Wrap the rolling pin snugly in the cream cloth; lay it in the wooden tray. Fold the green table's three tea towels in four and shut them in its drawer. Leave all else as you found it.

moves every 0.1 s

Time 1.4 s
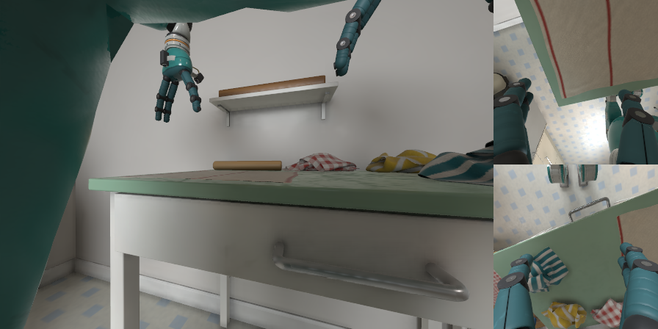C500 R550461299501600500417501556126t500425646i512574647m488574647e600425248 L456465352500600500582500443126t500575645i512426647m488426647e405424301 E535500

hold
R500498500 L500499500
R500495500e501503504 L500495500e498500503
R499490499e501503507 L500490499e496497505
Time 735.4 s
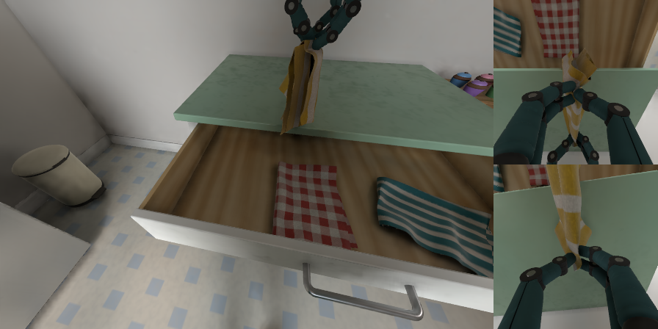C549 R539515367501600509404499528000t500492643i512508645m488508645e573455296 L530511331504600509404502527000t500505642i512492645m488493645e472446278 E494549

hold
hold
hold
hold
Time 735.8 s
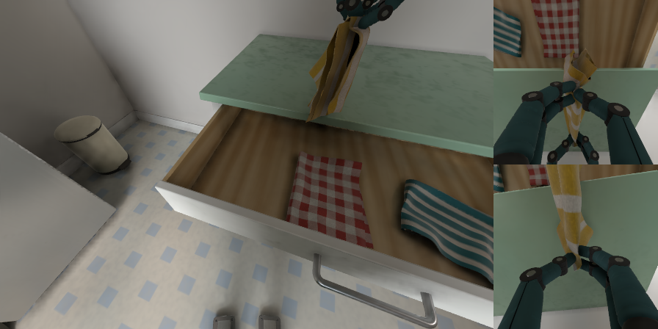C552 R553514364502600509407499538000t500492643i512508645m488508645e579454289 L540510328505600508407502536000t500505642i512492645m488493645e477445281 E500552

hold
hold
hold
hold
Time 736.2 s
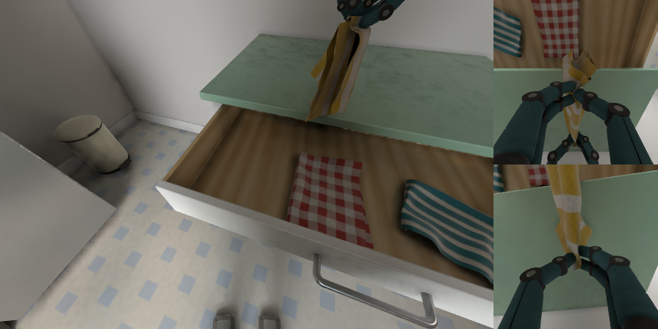C552 R553514364502600509407499538000t500492643i512508645m488508645e579454289 L541510328505600508407502536000t500505642i512492645m488493645e477445281 E500552

hold
hold
hold
hold
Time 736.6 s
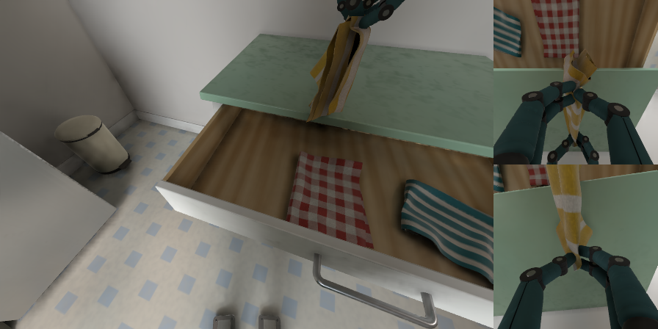C552 R553514364502600509407499538000t500492643i512508645m488508645e579454289 L541510328505600508407502536000t500505642i512492645m488493645e477445281 E500552

hold
hold
hold
hold
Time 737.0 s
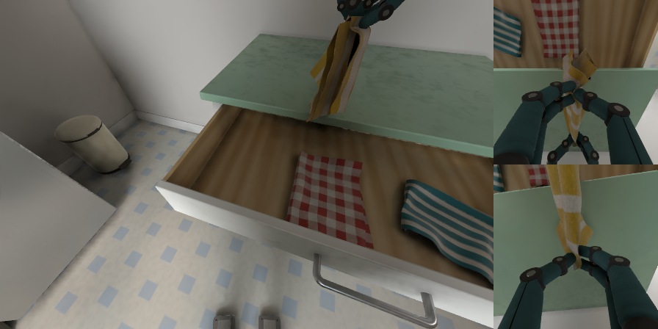C552 R553514364502600509407499538000t500492643i512508645m488508645e579454289 L541510328505600508407502536000t500505642i512492645m488493645e477445281 E500552

hold
hold
hold
hold
R492499494500500501500 L492499494500500501500
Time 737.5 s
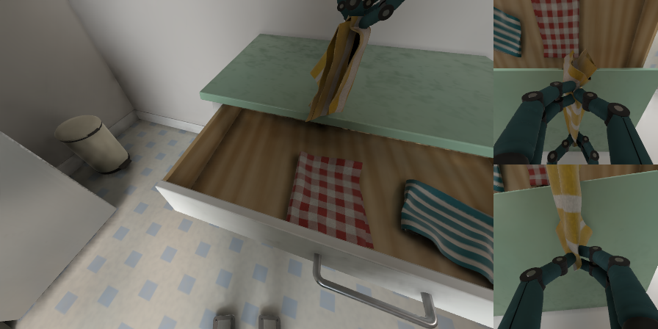C552 R553514364502600509407499538000t500492643i512508645m488508645e579454289 L541510328505600508407502536000t500505642i512492645m488493645e477445281 E500552

R484499488 L484499488500499502500
R481500485500499501500 L481499487500499502500
R481501485500499502500 L481501486500500502500
R482501486500499502500 L481501486500499502500
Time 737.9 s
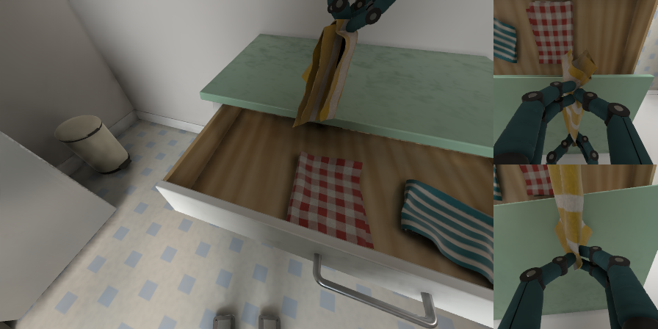C552 R546514358500600509407497537000t500492643i512508645m488508645e583454288 L534510323502600508407499536000t500505642i512492645m488493645e467441284 E500552

R482501486500499502500 L482501486500499502500
R482501486500499502500 L482500486499499502500e483489502
R482501486500499502500 L481500486499499502500
R481501485500499502500 L481500486500500503500
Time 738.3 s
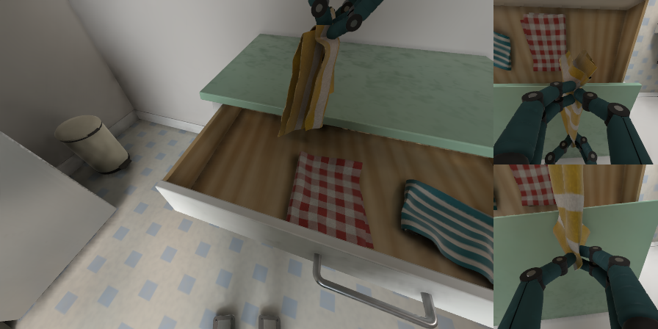C552 R537515351497600509407494535000t500492643i512508645m488509645e586454287 L525510316499600509406496534000t500505642i512492645m488493645e458436285 E500552

R481502485500499502500 L482501486500500503500
R482501486500499502500 L482501486499499502500
R482501486500499502500e500497500 L481501487499499502500
R482501486500499502500 L481501487500499503500
